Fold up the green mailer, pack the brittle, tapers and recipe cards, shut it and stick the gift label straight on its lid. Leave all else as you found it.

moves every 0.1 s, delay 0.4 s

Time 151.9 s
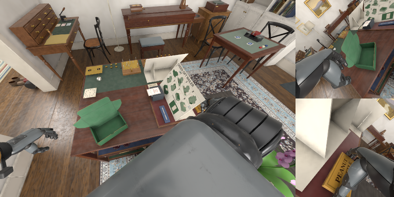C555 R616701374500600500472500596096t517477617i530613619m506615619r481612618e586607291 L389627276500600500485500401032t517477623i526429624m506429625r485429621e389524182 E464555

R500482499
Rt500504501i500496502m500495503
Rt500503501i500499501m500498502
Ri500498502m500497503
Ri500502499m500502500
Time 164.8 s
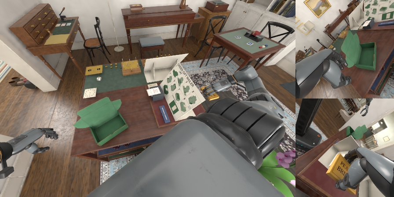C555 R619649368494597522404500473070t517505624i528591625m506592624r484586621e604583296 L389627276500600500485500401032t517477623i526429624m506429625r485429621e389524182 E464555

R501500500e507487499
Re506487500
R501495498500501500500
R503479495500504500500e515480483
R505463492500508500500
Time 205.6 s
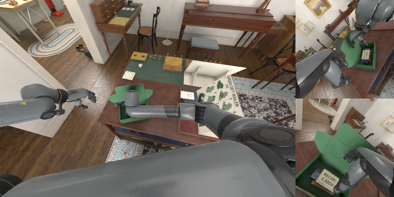C557 R479658348500600500485500599086t517496624i528598625m506598624r483598621e569604295 L424626326500600500439500421032t517477623i526429624m506429625r485429621e379524244 E493557

hold
hold
R507500499502493499500m500499500r500499500 L503505500503505500500t500501501i500499501m500498500r500498500
R513498497505486499500t500505500i499494500m500493500r501493500 L505509500505510499500e501502505
R516498496506483499500t500511500i499489500m500488500r501488500 L506511500506512499500t500501500i500499500e502501507
R516498496505482499500i499489499m500488500r501488500 L506510501506512500500e503499509
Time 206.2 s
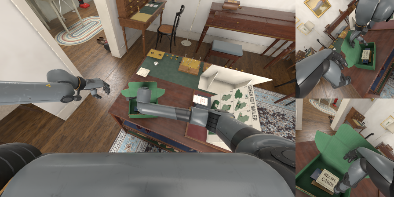C558 R493658351500600500498500600086t517496624i528598625m506598624r483598621e576604287 L436626335500600500430500429032t517477623i526429624m506429625r485429621e381523259 E500558

R516498497505482499500t500509499i499490499m500488500r501488500 L505510501506512500500e501502507
R515497497505483499500t500509499i499488500m500488500r501488500 L504511501506512500500
R514498496505483499500t500510499i499487500m500488500r501489500 L503511500506512500500
R514498497505483499500t500511500i499495500m500495500r500495500 L502510500506512499500
R515497497505483499500t500509500i500495500m500496500r500496500 L503509500506512499500
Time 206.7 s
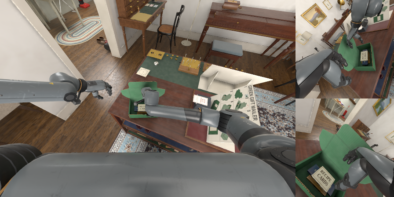C558 R500656349501600509470491595064t517506624i527586624m506586624r484586621e590598285 L438630336502600509418507444034t517478623i526428625m506427625r485427621e382524264 E500558

R515497497505482499500t500502500i500498500m500499500 L504509501506512499500
R516498497505482500500t500499500i500499500m500498500 L504509502507512500500
R516498497505483500500t500499500i500499500 L504510502507512500500
R516498497506483499500t500507500i500497500m500498500 L503510502506512499500
R515498498506483499500t500502500i500499500m500499500 L503510502506512499500
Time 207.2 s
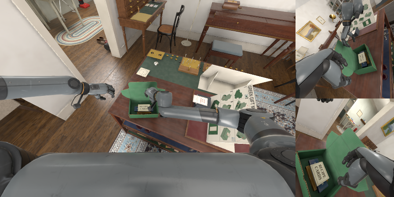C558 R508654348499598520441484579037t517520623i526574624m506574624r485574621e603590281 L441636336507598519407514465034t517478623i526428624m506427625r485427621e380534264 E500558

R515498498505483499500t500503500i500499500m500499500 L503510502506512499500
R516498498505483499500t500499500i500501500m500501500 L503510503506512499500
R516498498505483499500 L503510503506512499500
R516499498505483499500 L503510504506512500500
R516498499505483499500e505484502 L502509505506512500500e501516502
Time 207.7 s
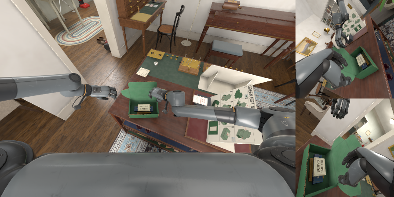C558 R516652347493595529418478553033t517522623i526571624m506571624r485572621e612580279 L444640338514595529402518489035t517478623i526428624m506427625r485427621e380542266 E500558

R517497499505482499500e506475506 L502509506506512499500e501518500
R516497498505482499500e504473508 L501508506506512499500e501515503
R517499499504482498500 L500507508506512500500
R516499500505483499500 L500507509506512500500
R516498501505483499500 L500506509506511499500
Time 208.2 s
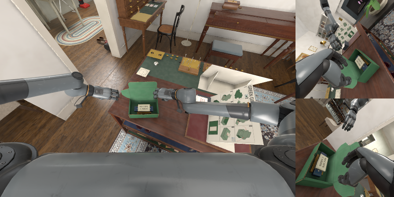C558 R524650346484592535405475521034t517521623i526572624m506572624r485572621e617569279 L445645340523591535403519514035t517478623i526428624m506427625r485427621e380551268 E500558

R516498502505482498500 L500505509506511499500
R515498504505482498500 L499504509506512500500
R514499506505483499500 L498504509506512500500
R513499509505483499500 L498503511506512499500
R511499512505482498500 L498504510505512499500e507513507
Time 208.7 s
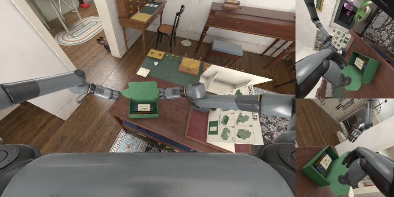C558 R533648346474589538404478486034t517521623i526572624m506572624r485572621e617561282 L446648344533586539409518537035t517478623i526428624m506427625r485427621e383559273 E500558

R508500514505482498500 L498503510506511500500
R505500515505483499500 L498503510506511500500
R503500515506483499500 L498502511506512499500
R502501515506483498500 L498502511506512499500e510513508
R501501517505483498500 L498503511506512500500
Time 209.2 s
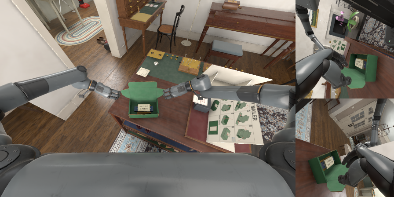C558 R539646351464586536414484452034t517521623i526572624m506572624r485572621e613560288 L446649350544581539421514559035t517478623i526428624m506427625r485427621e387565277 E500558

R501501517505483499500 L498503510506512500500
R501502516505483499500 L498502510506511499500
R500502516506483498500 L498502510506511499500
R499501515506484498500 L498502510506511500500
R500501509503490499500 L499502506503507500500
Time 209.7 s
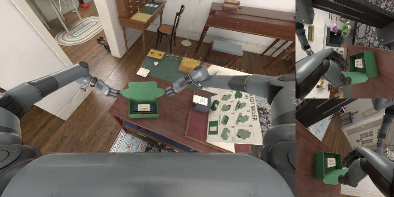C558 R540646359454583532434492425034t517521623i526572624m506572624r485572621e603563298 L445650355554576537437507577035t517478623i526428624m506427625r485427621e393572283 E500558

hold
hold
hold
hold
hold
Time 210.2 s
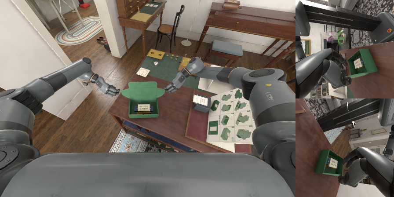C558 R540646365448582526455499411034t517521623i526572624m506572624r485572621e593566303 L444650359561572534451500587035t517478623i526428624m506427625r485427621e399574288 E500558

L499501501
hold
hold
hold
R490518505500499500500 L513516506
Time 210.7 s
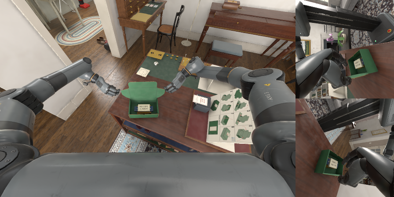C558 R540646365448582526455500411034t517521623i526572624m506572624r485572621e593566304 L444650359561572534451500587035t517478623i526428624m506427625r485427621e399574289 E500558

R480534511 L525530512501499500500
R479535511 L525530513
R485525508t500502500i500498500m500497500r500497500 L517522510t500498500i500502500m500503500r500502500
R492513501t500504500i500496500m500495500r500495500 L509512502t500495500i500504500m500506500r500505500
R498504496t500504500i500496500r500495500 L503503496i500504500
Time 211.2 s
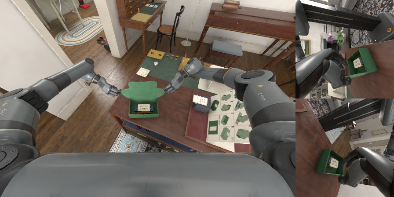C558 R537651367448582525456500410034t517521623i526572624m506572624r485572621e590569305 L448654362561572534451500587035t517479623i526428624m506427625r485427621e401576291 E500558

R500500494t500504500i500496500m500495500r500495500 L500500493t500496500i500504500m500506499r500505500
R499501494t500504500i500496500m500495500r500495500 L501501493t500497500i500504500m500506499r500505500
R499501496i500496500m500495500r500495500 L502502495t500501500i500504500m500505500r500505500
R499502497t500503500i500496500m500495500r500495500 L501502496i500504500m500504500r500505500e492495498
R499501496t500504500i500496500m500495500r500495500 L502501495i500504500m500504500r500505500
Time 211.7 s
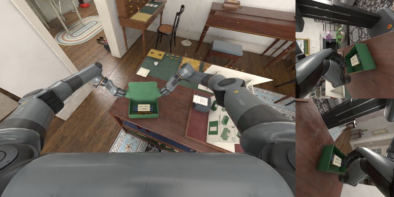C558 R532660368448582525456499410025t517525623i525568624m506567624r486567621e578578306 L454661363560572535450500587025t517474623i525432624m506434625r486432621e409581294 E500558

R498501495t500501500i500496500m500495500r500495500 L502500495i500504500m500505500r500505500
R498501494500504500500t500499500i500495500m500495500r500501500 L503501494500496500500i500505500m500504500r500505500
R497501493500508500500i500495500m500495500r500501500 L504501493500492500500i500505500m500505500r500505500
R496501493500513500500i500495500m500495500 L504501493500487500500i500505500m500505500r500505500
R495501492500516500500i500495500m500495500 L505501492500484499500i500505500m500505500r500505500
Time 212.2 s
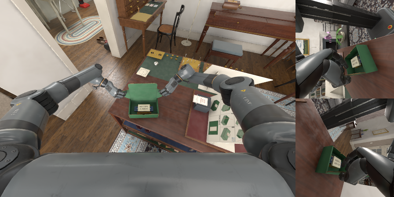C558 R532660365448582525456500410015t517529624i525562625m506559625r486560621e583576305 L455661360560572535450500587020t516476624i525438625m506441624r486440621e406580291 E500558

R495501491501518500500i500495500 L506500491501482499500i500505500r500500499
R494501490502518501500t500504500i500498500m500499500r500499500 L507501490502482500500t501496500i500502500m500500499r500501500
R493502490502518501500t501515497i500495498m500498498r500498499e524492485 L508501490502482499500t501485498i500504498m500502499r500502499e481489481
R493502491502518501500t503526493i499491495m500495497r500496499 L509502491502482499500t502474493i499509495m500504497
R492502492502518501500t504531489i499487494m500493496r500495498 L509502493503482499500t503468489i499513493m500507496r500504498
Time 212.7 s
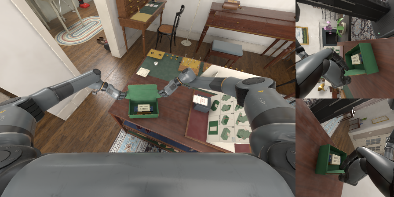C558 R530660362457582538434501424012t516525624i524554625m506552625r486561621e596572299 L457662357549572549430499571015t516478624i524445625m506448625r487446621e395579281 E500558

R492502493503518501500t503525490i499491495m500491495 L509503493503482499500t503475490i499509495
R492503493503518501500t502522491i499491496m500487494r500496498 L509503493502482499500t503479492i499508497m500509496r500505498
R492503494503518501500r500497499 L510503494502482499500i499509496
R492503495502519502500i499490496 L511503495503482498500t502479492i499510496m500510496
R492504496502519502500 L511503496503482497500t503478492i499510496r500503499e508467530
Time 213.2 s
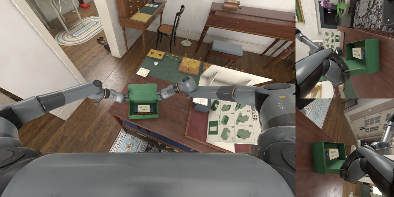C558 R526660358472579554413502451000t517535622i524548622m506553624r486558620e606572292 L461662353530569566410497543000t517466622i524452621m506449623r487446621e388575273 E500558

R491505496504518502500 L509504497504481498500e512475529
R491505495505518502500 L508505497504481499500
R491506495505518502500 L508506496504482499500
R490506496505518503500 L508506496505482498500
R490507495507517503500 L508507495507483498500
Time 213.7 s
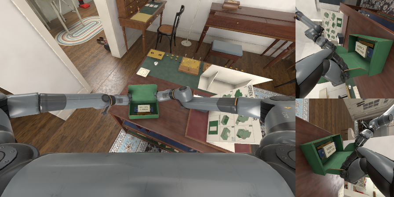C558 R522660355490576564401501484000t516534623i523546622m506551624r487556620e610579283 L466662351507565576400500509000t517466622i524453622m506451624r487449620e390564283 E500558

R491508494509515503500 L507509494509485498500
R493509491513512503500e478545450 L506512492512488498500
R495511489515508503500e470545440 L504514491514492499500
R497510491513504502500 L501513492512496500500t503477491i499510495m500509495r500501500
R499509494508501500500 L500511495508499500500
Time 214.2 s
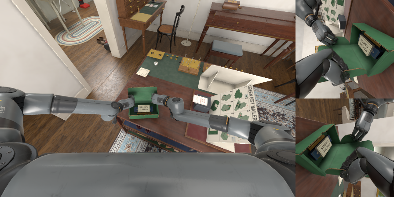C558 R518662352508568573401495516000t517534623i523547622m506551624r487555619e605599267 L470664348484556581403505477000t517466622i523453622m506451624r487449620e395571286 E500558

R500505497507500500500e483511474 L499510497506501501500
R500504497506499500500e491506483 L499509498506501501500
R501509496505499499500e501500496 L500510498505501501500
R501510496505499499500 L500510498505501501500
R502510496506499499500t501520493i499492496m500490494 L499511498507501501500
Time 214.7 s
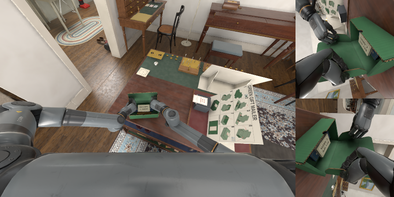C558 R518665349513553584403488522000t517534623i523547622m506551625r487555619e591615242 L471667344478540589405511472000t516466622i523453622m506451624r487448620e398583282 E500558

R502515493511498499500t501514496i500495497m500491495r500501501 L498516495511502502500
R502519490516497498500 L496521493515503503500
R503520490517495497500t501516495i500494497 L496522492517505504500
R504518492516494497500t501515495i500495498r500499500 L496521492517506505500i499511494m500510494r500502499
R504518494514494495500t501517495i499493498m500489495 L495521494515506507500
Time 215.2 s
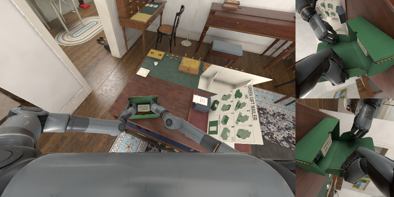C558 R518669346512541591403487518000t516534623i523547622m506551625r487555619e596612249 L470671341479527594404513475000t516466622i523453622m506451624r487448621e400590279 E500558

R504516495512495495500i499492497 L495519495512506507500
R503509498507497497500t501518494i499490496m500488494r500499500 L497512498507504504500
Rt501520492i499487493m500487492r500498500 L497507500502501502500
R502502501t502523491i499486493m500486492
Rr500498499
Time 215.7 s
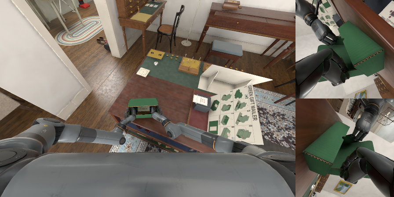C558 R520677341504514599401490505000t517534623i524548623m506551625r487555620e595611256 L469678337487499599401510487000t516466622i523453622m506451624r487448620e407600274 E500558

Rt501516494i499490495m500491494
R503501501499500499500t500505499i500497499m500497499r500500499 L497503500498501502500t504478492i499512494m500511494
Rt500499500i500501500m500501500r500501500 L496501499497501503500e491489506
R503500500499500499500t500498500i500501500m500501500r500502501 L495500499496501503500
R503500498499499499500i500501499m500501499r500503501 L496499500497502503500
R502499489t500497500i500501499m500501499r500503500
